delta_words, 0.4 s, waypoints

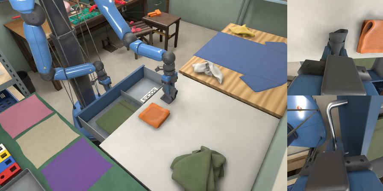R -296 992 1002, 18 97 -15, 75 -24 -62, 12. L 141 833 835, 8 98 -20, -76 -7 -64, 26. Base. Camera 1047, -2 72 69, 100 3 0

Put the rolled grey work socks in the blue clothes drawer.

R left 1 up 1 away 1 tipaway 0 close 12 L left 13 up 27 away 18 tipaway 3 ccw 1 tipright 5 close 7
